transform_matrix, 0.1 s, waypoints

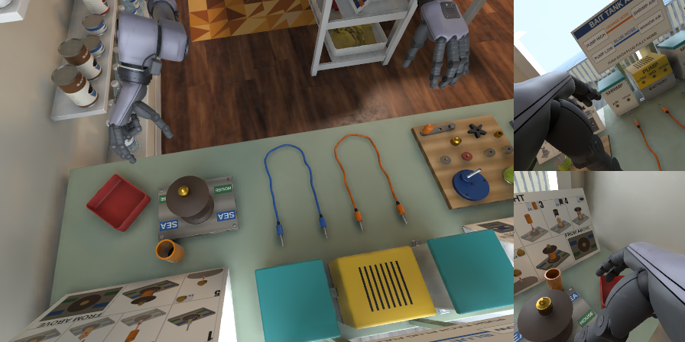R 425 -376 225, 43 22 -87, 45 -89 0, 82, tips 15 -2 125, 25 95 126, 5 96 125, -11 40 66, -27 38 60. L 395 265 267, 38 -9 -92, -92 -2 -38, 96, tips 15 12 123, 26 -105 124, 5 -106 125, -16 -106 122, -40 -102 103. Base. Camera 779 -176 740, -42 5 -91, 19 98 -4
right matrix: 0.779 0.452 0.435 0.425 0.397 -0.892 0.215 -0.376 0.485 0.005 -0.874 0.225; gripper: 0.082; thumb: 0.015 -0.002 0.125; index: 0.025 0.095 0.126; middle: 0.005 0.096 0.125; ring: -0.011 0.040 0.066; little: -0.027 0.038 0.060
left matrix: -0.020 -0.923 0.383 0.395 -0.996 -0.017 -0.092 0.265 0.092 -0.383 -0.919 0.267; gripper: 0.096; thumb: 0.015 0.012 0.123; index: 0.026 -0.105 0.124; middle: 0.005 -0.106 0.125; ring: -0.016 -0.106 0.122; little: -0.040 -0.102 0.103
base: 0.000 0.000 0.000

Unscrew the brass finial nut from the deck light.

right matrix: 0.813 0.453 0.366 0.437 0.416 -0.892 0.179 -0.367 0.408 0.007 -0.913 0.226; gripper: 0.071; thumb: 0.015 0.005 0.124; index: 0.024 0.088 0.126; middle: 0.005 0.089 0.125; ring: -0.011 0.040 0.068
left matrix: -0.024 -0.929 0.370 0.395 -0.995 -0.012 -0.095 0.264 0.093 -0.370 -0.924 0.266
base: 0.000 0.000 0.001
